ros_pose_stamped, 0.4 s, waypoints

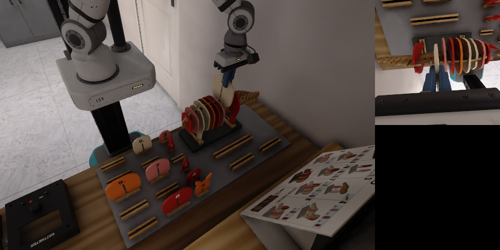R 427 356 1042, -1 -1 -100, -1 -100 1, 5. Base. Camera 853 -107 1495, -55 38 -74, 55 84 3
pose: {position: {x: 0.4270, y: 0.3562, z: 1.0418}, orientation: {x: 1.000, y: -0.007, z: -0.003, w: 0.003}}
gripper: {position: 0.0052}
base: {forward: 0.0000, left: 0.0000, turn_left: 0.000}

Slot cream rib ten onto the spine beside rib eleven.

pose: {position: {x: 0.4263, y: 0.3555, z: 0.9975}, orientation: {x: 1.000, y: -0.007, z: -0.003, w: 0.003}}
gripper: {position: 0.0002}
base: {forward: -0.0001, left: 0.0000, turn_left: 0.000}
